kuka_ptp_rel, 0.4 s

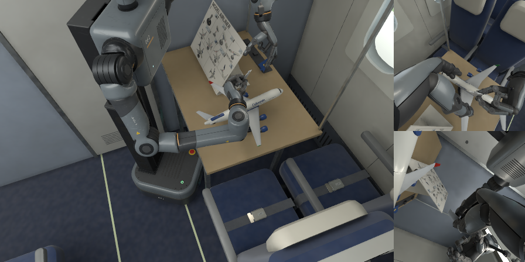R joints 12 19 -20 91 -69 82 12, 453 35 1132, 38 92 -8, -92 39 10, 0, tips 17 39 123, 24 54 124, 6 53 124, -14 42 57. L joints 49 68 -37 107 -89 77 -118, 490 98 1204, -38 -51 -77, -89 -3 46, 81, tips 17 1 124, 28 -95 126, 6 -99 124, -13 -40 67. Torso joints 811. Base. Camera 530 -736 1939, -20 51 -84, 96 27 -6

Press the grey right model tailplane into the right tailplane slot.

R: PTP_REL {A1 -3.04, A2 10.47, A3 3.97, A4 8.41, A5 -11.47, A6 -0.48, A7 -7.35}
R: SET_middle({middle_x 0.0, middle_y 1.3, middle_z 0.4})
L: PTP_REL {A1 0.86, A2 -0.63, A3 -0.80, A4 0.70, A5 -1.55, A6 0.04, A7 1.04}
L: GRIP(53.7)
L: SET_thumb({thumb_x 0.1, thumb_y -7.9, thumb_z 0.3})
L: SET_index({index_x -0.8, index_y 8.4, index_z 0.2})
L: SET_middle({middle_x 0.0, middle_y 8.3, middle_z 0.5})
SET_torso({t1 0.9})
